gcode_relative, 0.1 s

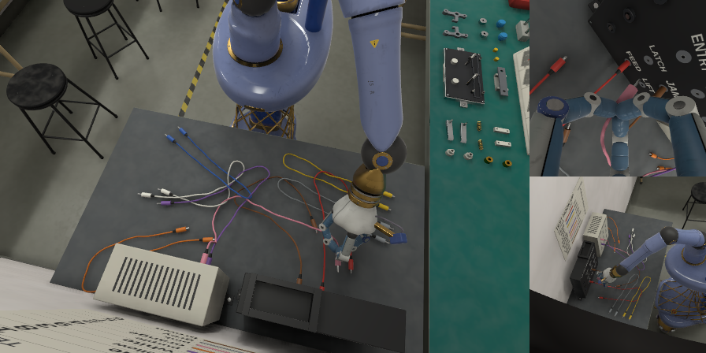R 584 312 147, 56 -4 -83, 35 -89 28, 0, tips 0 -9 133, 6 3 130, -6 7 134. Base. Camera 727 165 809, -39 -7 -92, -22 98 2

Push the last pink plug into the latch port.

G91 G1 X7.1 Y0.0 Z-10.8 A0.0 B0.0 C0.0 S0.0
M100 (thumb) 0.0 1.5 -1.5
M100 (index) -1.5 -1.0 -2.0
M100 (middle) 1.5 -1.0 -2.5
